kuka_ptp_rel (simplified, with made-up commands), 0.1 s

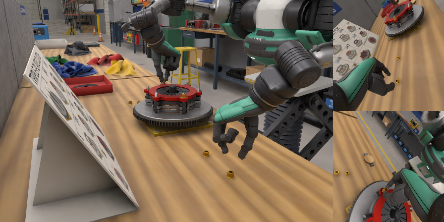R joints 111 17 -108 78 123 -111 -150, 446 -82 131, 0 1 -100, -87 -49 0, 1, tips 15 35 124, 16 57 126, 7 45 63, -10 43 56, -22 42 50. L joints 104 85 -108 98 121 -55 -59, 465 365 65, 0 0 -100, -51 86 0, 11, tips 15 -28 124, 16 -66 125, 7 -44 74, -10 -40 66, -21 -39 59. Torso joints 231. Base. Camera 796 820 342, -35 -88 -32, -93 37 -1

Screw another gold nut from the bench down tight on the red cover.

R: PTP_REL {A1 -0.33, A2 0.27, A3 0.15, A4 -0.28, A5 0.53, A6 0.43, A7 1.53}
R: GRIP(0.4)
L: GRIP(11.6)
